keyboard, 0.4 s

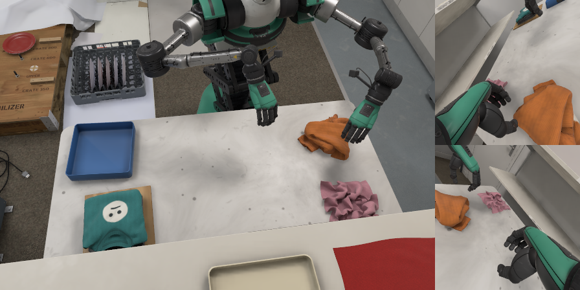R 178 907 697, 0 100 0, 50 0 -87, 40, tips 15 20 124, 21 74 125, 4 74 125, -13 75 121, -28 77 109. L 489 968 672, 1 100 0, 60 0 80, 40, tips 15 -19 124, 21 -74 125, 4 -74 125, -12 -74 122, -28 -77 109. Base. Camera 1093, 1 85 53, 100 -2 0

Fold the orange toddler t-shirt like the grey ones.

L> d13 f18 w7 e15 x13 thumb 0 -13 -3 index 0 7 -1 middle 0 5 -1 ring 0 2 0
